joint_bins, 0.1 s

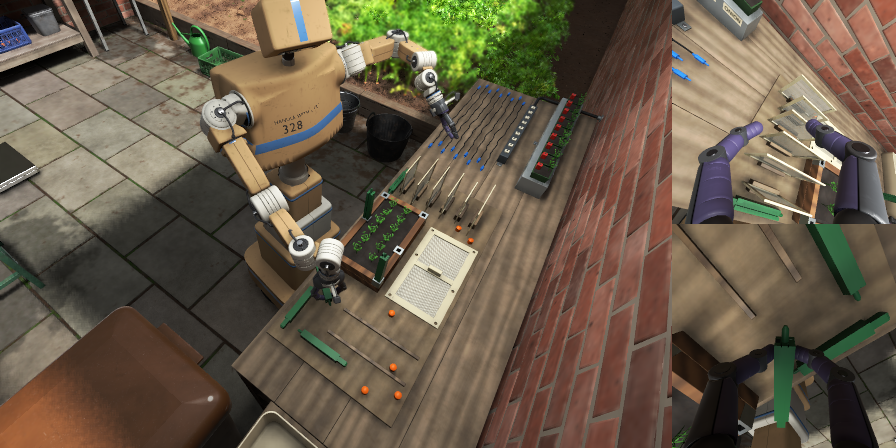R joints 56 3 13 44 -46 -102 153, 535 -298 88, 0 0 -100, -48 -88 0, 14, tips 0 -15 144, 0 16 145. L joints 125 101 -120 128 -49 -23 -111, 424 480 244, 77 0 -64, 50 -62 61, 50, tips 0 34 146, 0 -33 147. Torso joints 556. Base. Camera 866 -642 1073, -42 45 -79, 70 72 4

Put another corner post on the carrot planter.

128 128 129 129 128 128 128 1 128 128 128 128 128 128 128 128 128 129 128 128 128 102 128 128 128 128 128 128 128 129 135 124
